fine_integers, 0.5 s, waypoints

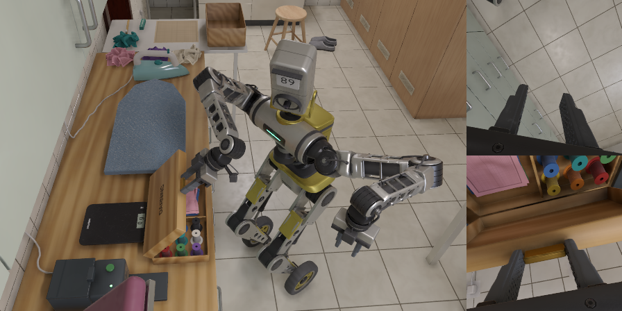R 499 15 202, 59 -38 -71, 54 84 0, 50. L 248 468 176, 0 0 -100, -26 97 0, 40. Base. Camera 889 737 1128, -45 -56 -70, -80 61 3
49904,1469,20213,6711,22844,-2709,4990,24753,46842,17567,-4114,31127,-26,4009,0,0,0

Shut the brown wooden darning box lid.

48195,2586,18439,6631,22619,-2752,4694,24759,46823,17574,-4113,31126,-22,4009,-2,-6,0
